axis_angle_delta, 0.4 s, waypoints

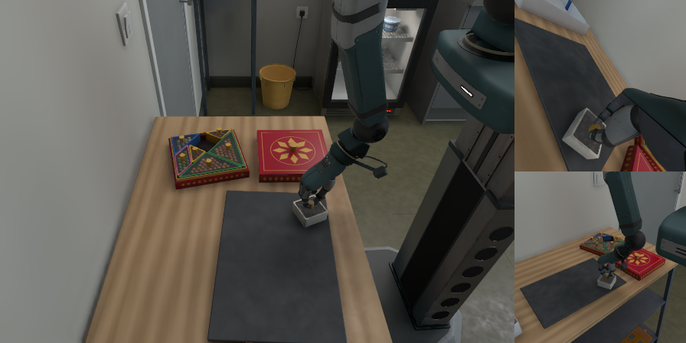R 411 79 896, 5 -8 -100, 95 30 2, 2, tips 14 35 125, 15 60 126, 6 44 66. Base. Camera 604 692 1564, -6 -74 -67, -100 7 2

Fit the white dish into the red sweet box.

position: -0.1 0.4 0.0; rotation: 0.58 0.10 -0.81 16.5; gripper: 0.0; thumb: 0.1 0.8 -0.2; index: 0.1 -0.8 -0.2; middle: 0.0 0.0 0.0
base: 0.0 0.0 0.0
